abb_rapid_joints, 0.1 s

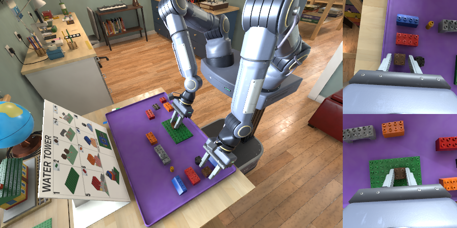R joints -20 70 12 103 71 -42 124, 477 33 33, 48 -1 -88, -1 -100 0, 30. L joints -1 54 -30 113 146 21 22, 492 312 29, 48 1 -88, 3 -100 0, 47. Torso joints 534. Base. Camera 726 533 625, -31 -66 -69, -87 48 -7
T_ROB_R: MoveAbsJ [-20.2,70.1,12.2,103.1,71.0,-41.9,124.1], vmax, fine, tool0;
T_ROB_R: g_MoveTo 30.4;
T_ROB_L: MoveAbsJ [-0.7,54.4,-30.5,112.9,145.5,21.5,21.9], vmax, fine, tool0;
T_ROB_L: g_MoveTo 47.2;
Set_torso [533.6];
Set_base [0.0,0.0,0.0];

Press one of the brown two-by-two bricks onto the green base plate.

T_ROB_R: MoveAbsJ [-20.2,70.5,12.1,102.9,70.8,-41.9,124.2], vmax, fine, tool0;
T_ROB_R: g_MoveTo 19.4;
T_ROB_L: MoveAbsJ [-0.6,54.6,-30.5,112.8,145.6,21.7,21.9], vmax, fine, tool0;
Set_base [-0.1,-0.1,0.0];
